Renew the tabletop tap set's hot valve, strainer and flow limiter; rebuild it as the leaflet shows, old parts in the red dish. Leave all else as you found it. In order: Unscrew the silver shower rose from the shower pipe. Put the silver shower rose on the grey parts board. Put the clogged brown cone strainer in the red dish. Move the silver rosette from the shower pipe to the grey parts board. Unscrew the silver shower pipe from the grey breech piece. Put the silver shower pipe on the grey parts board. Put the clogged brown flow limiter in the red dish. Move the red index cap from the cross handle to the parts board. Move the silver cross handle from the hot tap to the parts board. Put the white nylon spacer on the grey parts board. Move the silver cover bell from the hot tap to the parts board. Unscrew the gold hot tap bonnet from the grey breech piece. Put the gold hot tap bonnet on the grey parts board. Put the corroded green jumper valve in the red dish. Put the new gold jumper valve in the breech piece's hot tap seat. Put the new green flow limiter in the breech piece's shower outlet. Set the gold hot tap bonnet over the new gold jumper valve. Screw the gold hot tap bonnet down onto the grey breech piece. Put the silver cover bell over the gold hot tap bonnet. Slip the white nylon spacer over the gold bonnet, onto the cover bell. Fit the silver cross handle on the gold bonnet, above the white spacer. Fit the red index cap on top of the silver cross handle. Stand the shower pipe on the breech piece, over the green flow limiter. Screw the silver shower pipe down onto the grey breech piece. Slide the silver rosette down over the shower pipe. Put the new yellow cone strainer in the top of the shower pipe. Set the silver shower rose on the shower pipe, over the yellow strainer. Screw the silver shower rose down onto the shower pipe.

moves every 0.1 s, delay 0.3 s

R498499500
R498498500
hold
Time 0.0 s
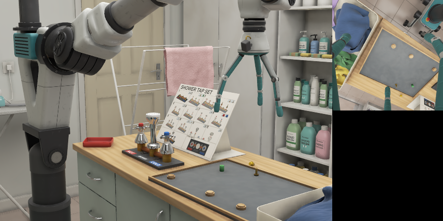C510 R559555563500600500442500581175t500404700i583548700m417548700e513468487

Re499506498
hold
Re498511498
Re498513498
Re497516498
Re497516498
Re497517499
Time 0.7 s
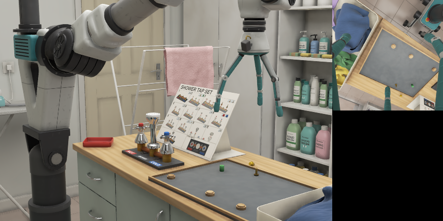C510 R558555563500600500442500581175t500404700i583548700m417548700e512469487

R498497501e497519499
Re496520500
Re496522500
Re496522500
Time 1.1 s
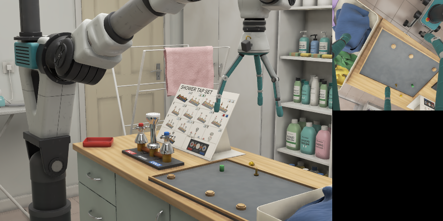C510 R559555563500600500442500581175t500404700i583548700m417548700e511473487

Re496522500
Re497522501
Re497522501
Re497522501
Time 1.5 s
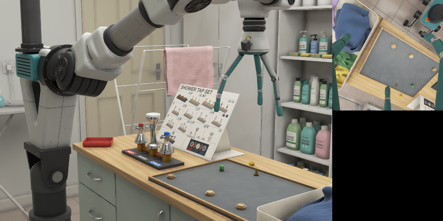C510 R559554563500600500442500581175t500404700i583548700m417548700e510479488

Re497522502
Re497523502
Re498524502
Re498524503
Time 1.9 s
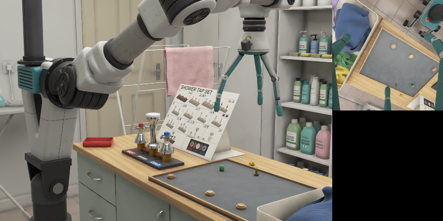C510 R558554563500600500442500581175t500404700i583548700m417548700e508485489

Re499524503
Re499523504
Re499523504
Re500524504
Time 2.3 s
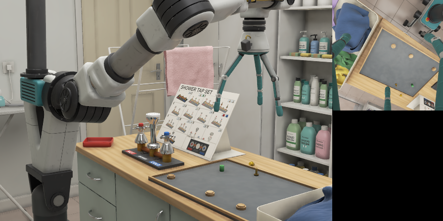C510 R558554563500600500442500581175t500404700i583548700m417548700e507491490

Re500524504
R498500500e501522504
Re501518503
Re501515503
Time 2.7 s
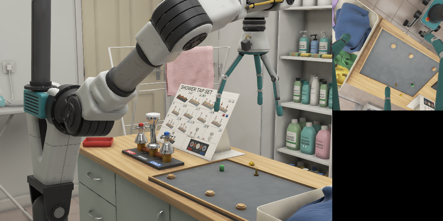C510 R558554563500600500442500581175t500404700i583548700m417548700e507498491

hold
Re502511502
R499500501
hold
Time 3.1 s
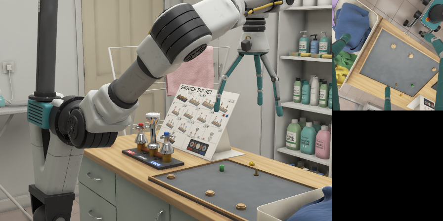C510 R558554563500600500442500581175t500404700i583548700m417548700e506503493

hold
hold
R498499500
B501505500
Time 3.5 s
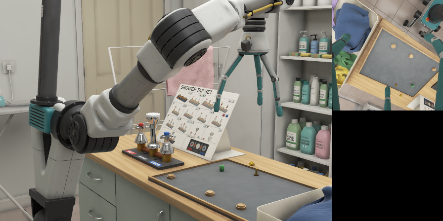C510 R559555563500600500442500581175t500404700i583548700m417548700e506505494

B503513500
B506525500
B509536500
B511545500
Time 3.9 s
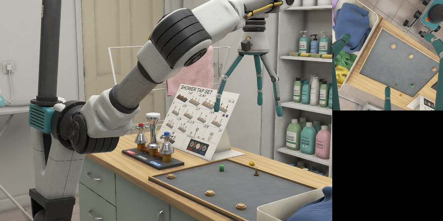C510 R559555563500600500442500581175t500404700i583548700m417548700e506505494

B513552501
B514559501
B516563500
B516566500
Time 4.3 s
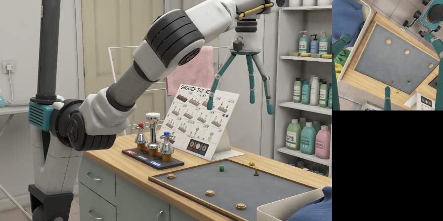C510 R553555576500600500442500581175t500404700i583548700m417548700e501504508

B517567501
B516567501
B516565500
B515561500
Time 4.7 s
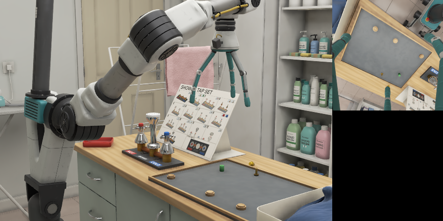C510 R543554602500600500442500581175t500404700i583548700m417548700e491504533

B514555501
B512547501
B509538500
B507529500
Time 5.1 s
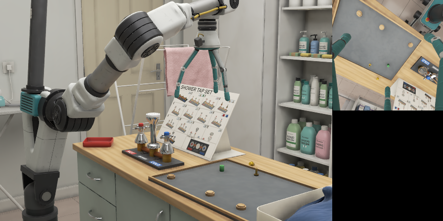C510 R532554628500600500441500581175t500404700i583548700m417548700e481505558

B504518500
B502508500
hold
hold
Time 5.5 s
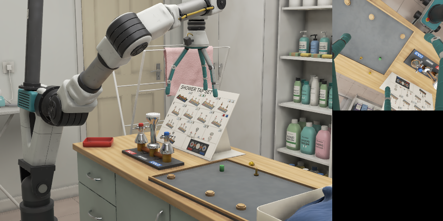C510 R526554644500600500441500581175t500404700i583548700m417548700e474506574

hold
hold
hold
hold
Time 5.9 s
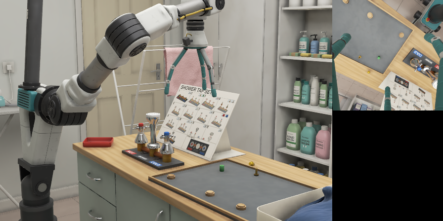C510 R526555645500600500441500581175t500404700i583548700m417548700e474506575

hold
hold
hold
Rt500503500i498499500m502499500
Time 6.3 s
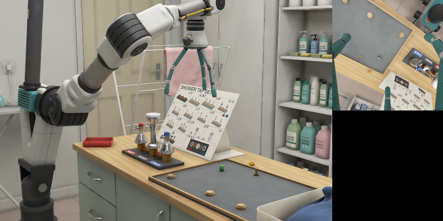C510 R525555645500600500441500581175t500404700i583548700m417548700e474505576

Rt500508500i493496500m507496500
Rt500512500i490494500m510494500
Rt500511500i490495500m510495500
Rt500511500i491495500m509495500
Rt500511500i491495500m509495500
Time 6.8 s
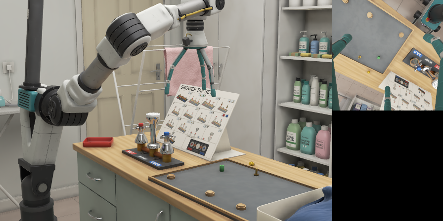C510 R525555645500600500441500581172t500408700i580546700m420546700e474505576

Rt500511500i491494500m509494500
Rt500511500i491494500m509494500
Rt500511500i491494500m509494500
Rt500511500i490495500m510495500
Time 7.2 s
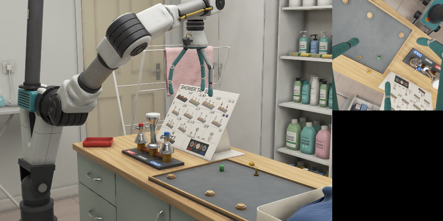C510 R525555645500600500441500581141t500424700i567539700m433539700e474505576

R497498501t500511500i490495500m510495500
R496497501t500511500i490495500m510495500
Rt500511500i490494500m510494500
Rt500512500i490494500m510494500
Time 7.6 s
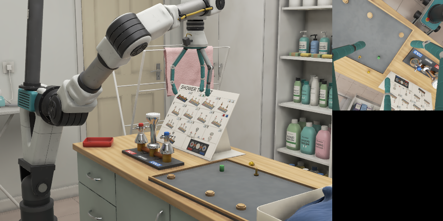C510 R525555645500600500441500581112t500439700i555531700m445531700e474505576

Rt500505500i490494500m510494500
Rt500505500i496497500m504497500
Ri497498499m503498499
Rt500517497i482490496m518490496
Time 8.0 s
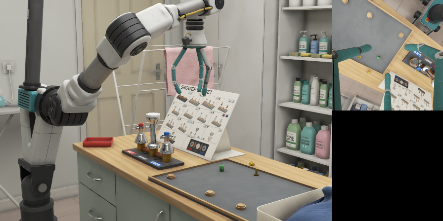C510 R525554646500600500441500581082t500454700i542524700m458524700e473505576

Rt500504499i495497499m505497499
Rt500497500i503502501m497502501
R498497499501500500500
R497496496502501499500
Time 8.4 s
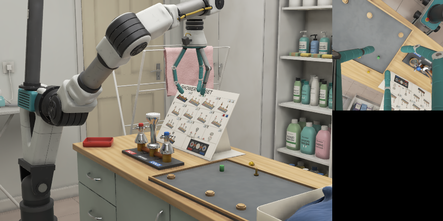C510 R525554646500600500441500581069t500459700i536520699m464520699e473505576

R497494494503501499500
R497493491504501499500
R496492490505502500500e495509485
R496491488507502500500e493510482
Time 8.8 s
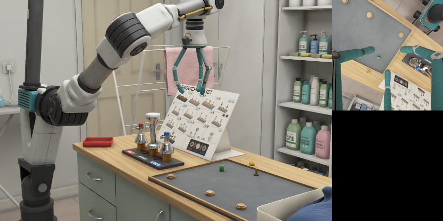C510 R525554645500600500441500581066t500460699i534520699m466520699e473505576

R495490487508502500500e491512480
R494489485509502499500e491516477
R494489484510502499500e491519476
R493488483510502499500e491521475
